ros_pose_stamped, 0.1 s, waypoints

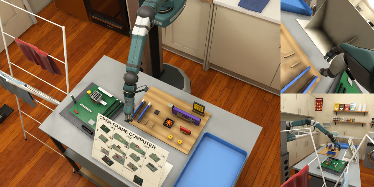R 273 -721 98, 0 0 -100, 26 -96 0, 35, tips 15 22 124, 24 72 125, 6 72 125. Base. Camera 895 -1330 1547, -38 43 -82, 83 55 -9
pose: {position: {x: 0.2726, y: -0.7210, z: 0.0985}, orientation: {x: -0.991, y: -0.133, z: -0.001, w: 0.000}}
gripper: {position: 0.0352}
thumb: {thumb_x: 0.0146, thumb_y: 0.0220, thumb_z: 0.1238}
index: {index_x: 0.0239, index_y: 0.0721, index_z: 0.1252}
middle: {middle_x: 0.0063, middle_y: 0.0723, middle_z: 0.1251}
base: {forward: 0.0000, left: 0.0000, turn_left: 0.000}

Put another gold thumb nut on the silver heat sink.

pose: {position: {x: 0.2729, y: -0.7217, z: 0.0985}, orientation: {x: -0.991, y: -0.130, z: -0.001, w: 0.000}}
gripper: {position: 0.0353}
thumb: {thumb_x: 0.0147, thumb_y: 0.0218, thumb_z: 0.1238}
index: {index_x: 0.0233, index_y: 0.0718, index_z: 0.1250}
middle: {middle_x: 0.0067, middle_y: 0.0727, middle_z: 0.1250}
base: {forward: 0.0851, left: 0.0000, turn_left: 0.001}
